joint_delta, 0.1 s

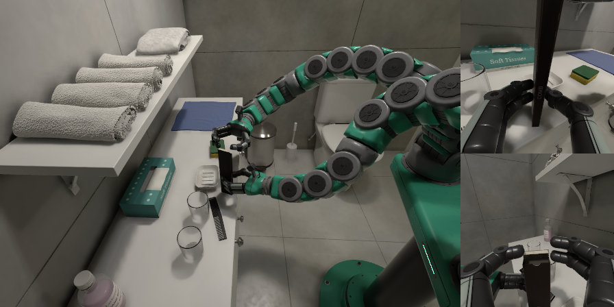R joints -23 18 27 17 61 27 -38, 757 29 216, 21 98 0, 98 -21 -1, 36, tips 0 -27 130, 12 26 131, -12 26 131. L joints -10 14 -29 34 19 -22 136, 747 35 78, 92 -26 -28, -26 -97 2, 10, tips 0 14 146, 12 -13 147, -12 -12 147. Camera 564 567 656, 24 -73 -64, -96 -28 -4

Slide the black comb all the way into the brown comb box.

R504498499501496500503499t500500500i500499500m500499500 L500500500500500500500490t500494497i500506498m500505498
